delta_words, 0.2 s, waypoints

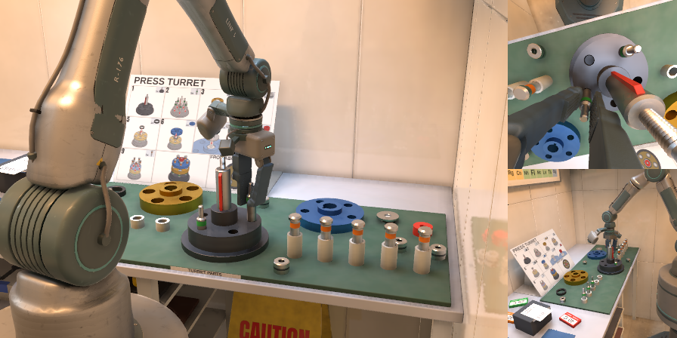R -20 452 1089, -1 100 2, -70 -2 72, 18. Base. Camera 556, 0 34 94, 100 1 0

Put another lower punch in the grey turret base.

R down 6 tipnear 1 close 8 B500500500
